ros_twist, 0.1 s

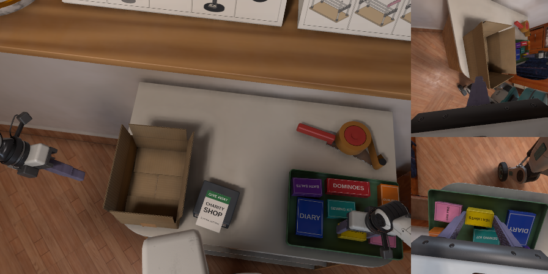R 212 -519 40, 0 0 -100, 33 94 0, 79. L 477 250 249, -17 -55 -82, -24 -78 58, 0. Base. Camera 124 -26 1239, 37 -8 -92, -19 -98 1

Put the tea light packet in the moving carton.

right_twist: {linear: {x: 0.020, y: 0.030, z: 0.192}, angular: {x: 0.00, y: 0.00, z: -0.26}}
right_gripper: {position: 0.075}
left_twist: {linear: {x: 0.000, y: 0.000, z: 0.000}, angular: {x: 0.00, y: 0.00, z: 0.00}}
left_gripper: {position: 0.000}
cmd_vel: {linear: {x: 0.000, y: 0.000}, angular: {z: 0.00}}
